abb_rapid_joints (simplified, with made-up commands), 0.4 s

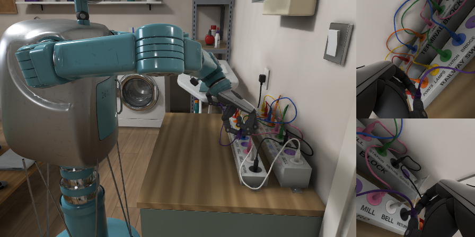R joints 111 21 -109 97 -122 92 -85, 573 -149 106, -3 -27 -96, 93 -36 7, 2, tips 17 34 106, 19 57 108, 6 45 65. L joints 99 30 -94 110 49 -94 78, 536 138 98, -3 26 -97, -100 -5 2, 2, tips 18 -34 106, 19 -57 108, 7 -44 65. Torso joints 245. Base. Camera 445 -842 436, -7 93 -37, 100 7 0
T_ROB_R: MoveAbsJ [110.7,20.7,-109.4,97.2,-121.6,92.3,-84.8], v10, fine, tool0;
T_ROB_R: g_MoveTo 1.8;
T_ROB_R: Set_thumb [17.4,34.2,106.1];
T_ROB_R: Set_index [19.0,57.3,108.2];
T_ROB_R: Set_middle [6.4,44.6,64.7];
T_ROB_L: MoveAbsJ [99.1,29.8,-94.4,109.8,49.5,-94.2,77.9], v10, fine, tool0;
T_ROB_L: g_MoveTo 1.8;
T_ROB_L: Set_thumb [17.7,-33.9,106.3];
T_ROB_L: Set_index [18.9,-57.2,107.7];
T_ROB_L: Set_middle [6.8,-44.3,64.6];
Set_torso [245.4];
Set_base [0.0,0.0,0.0];

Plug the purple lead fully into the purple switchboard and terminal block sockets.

T_ROB_R: MoveAbsJ [109.1,31.7,-97.6,91.5,-123.0,72.2,-85.3], v300, fine, tool0;
T_ROB_R: g_MoveTo 0.5;
T_ROB_R: Set_thumb [17.3,39.1,104.1];
T_ROB_R: Set_index [18.9,52.3,105.1];
T_ROB_R: Set_middle [6.4,44.6,63.7];
T_ROB_L: MoveAbsJ [94.9,28.8,-80.1,99.7,59.1,-72.2,72.8], v300, fine, tool0;
T_ROB_L: g_MoveTo 0.0;
T_ROB_L: Set_thumb [17.6,-39.1,103.1];
T_ROB_L: Set_index [19.3,-51.2,104.7];
T_ROB_L: Set_middle [6.8,-45.3,63.5];
